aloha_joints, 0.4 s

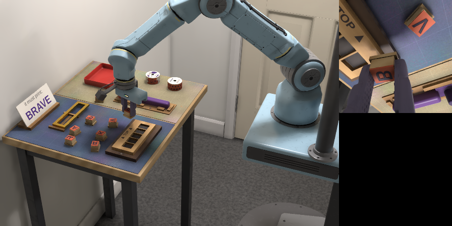R joints -36 44 -12 90 -3 55 111, 563 272 70, 1 1 -100, 96 -28 1, 25. Torso joints 494. Base. Camera -117 1535 991, 32 -77 -55, -92 -39 0
[-0.628, 0.764, -0.211, 1.566, -0.051, 0.957, 1.940, 0.34, 0.494, 0.000, 0.000, 0.000]

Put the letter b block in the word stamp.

[-0.661, 0.684, -0.151, 1.729, -0.081, 0.851, 1.811, 0.22, 0.494, 0.000, 0.000, 0.000]
